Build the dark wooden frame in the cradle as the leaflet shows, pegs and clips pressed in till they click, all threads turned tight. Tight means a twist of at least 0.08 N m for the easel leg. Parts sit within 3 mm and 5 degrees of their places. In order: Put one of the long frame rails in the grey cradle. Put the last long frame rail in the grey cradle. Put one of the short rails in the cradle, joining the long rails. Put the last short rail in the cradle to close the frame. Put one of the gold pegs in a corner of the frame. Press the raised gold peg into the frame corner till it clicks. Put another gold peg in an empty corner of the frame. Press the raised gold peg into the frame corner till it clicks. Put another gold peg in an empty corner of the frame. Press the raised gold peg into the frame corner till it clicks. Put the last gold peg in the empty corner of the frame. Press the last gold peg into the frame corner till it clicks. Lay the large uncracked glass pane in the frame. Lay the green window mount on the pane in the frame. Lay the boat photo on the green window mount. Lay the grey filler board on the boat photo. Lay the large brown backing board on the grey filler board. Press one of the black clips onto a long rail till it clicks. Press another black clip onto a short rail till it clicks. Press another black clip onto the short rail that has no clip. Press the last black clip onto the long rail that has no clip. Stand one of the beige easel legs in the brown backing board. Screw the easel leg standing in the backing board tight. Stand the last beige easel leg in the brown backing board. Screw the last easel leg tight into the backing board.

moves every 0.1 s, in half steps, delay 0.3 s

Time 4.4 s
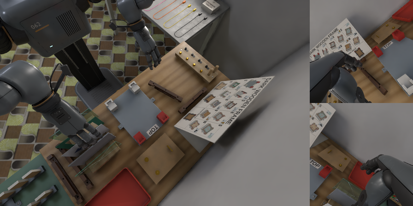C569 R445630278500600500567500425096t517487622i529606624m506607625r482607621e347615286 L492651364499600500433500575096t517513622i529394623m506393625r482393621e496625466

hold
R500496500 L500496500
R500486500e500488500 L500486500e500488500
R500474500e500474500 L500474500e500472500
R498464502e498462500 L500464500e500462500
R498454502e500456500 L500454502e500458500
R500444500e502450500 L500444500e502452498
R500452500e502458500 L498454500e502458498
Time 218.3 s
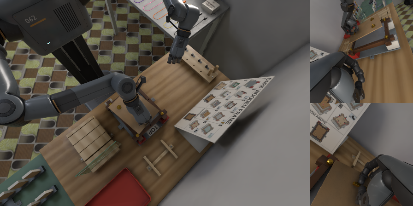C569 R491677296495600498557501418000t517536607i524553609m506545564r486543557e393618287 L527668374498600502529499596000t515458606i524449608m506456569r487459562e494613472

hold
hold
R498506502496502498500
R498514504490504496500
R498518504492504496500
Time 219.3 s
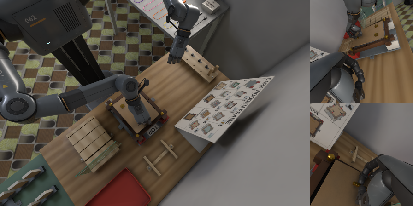C569 R491685297497600493549495413000t517536607i524553609m506545564r486543557e396623290 L527668374498600502529499596000t515458606i524449608m506456569r487459562e494613472

R498506504506500498500
R498512500510500496500
R498514498512500500500
R498512496510500506500
R500506498506498504500
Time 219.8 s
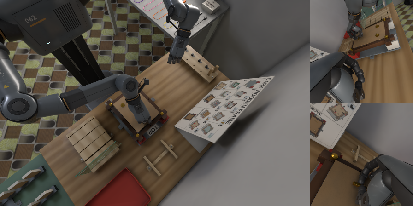C569 R491686298499600496549497413000t517537607i524553609m506545564r486543557e396624290 L527668374498600502529499596000t515458606i524449608m506456569r487459562e494613472

R500502498
R500500498
hold
hold
R500502500t502507497i499492495
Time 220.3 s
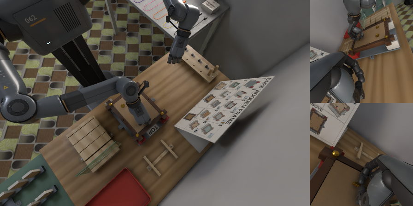C569 R491689298497600502550503413000t517536607i524553609m506545564r486543557e395625290 L527668374498600501529499596000t515458606i524449608m506456569r487459562e494613472

Rt500501500i500499500
Rt500499500i500501500
R500500498t500498500i500502500
R500492498t500498500i500503500
R500482500t500497500i500503500
R500472500t500492500i501510500m500499504r500499504e502482494
R498468500t501495500i501508500m500499507r500499505
R498480500t500497500m500498508r500499505
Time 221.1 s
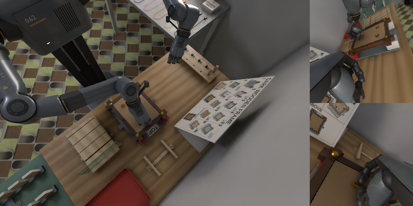C569 R491688297497600502550503413000t517534608i525555609m506545564r486543557e395625290 L527668374498600502529499596000t515458606i524449608m506456569r487459562e494613472

R500492500m500500506r500499505
Rm500500504r500499505
Rm500501503r500499504
hold
Lt501504504i500497503m500501504
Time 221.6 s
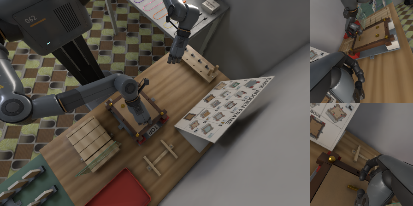C569 R491683298497600502550503413009t517529608i525564609m506543572r487541563e394622289 L527668374498600502529499596000t515458606i524449608m506456569r487459562e494613472

Lt500515512i502477516m500500520
Lt499538518i503460519m500475548r500500502
Lt500546512i504451509m500451549r500500504
Lt502538504i503468499m500440533r500501505
Lt503523498i502483496m500462511
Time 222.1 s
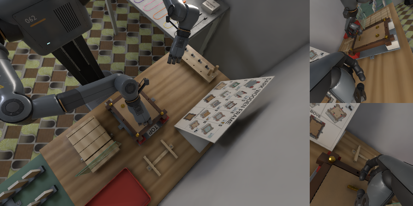C569 R491683297497600502550503413009t517528608i525564609m506544575r487540566e394622289 L527668374498600502529499596003t515466614i525436620m506458581r487459562e494613472

Lm500482500
Lm500491500
Li500498500
R498498500 L502500500500498500500t500498501i500503501m500504500
R490482494500496500500 L512500502500488500500t500492502i499509501m500511500
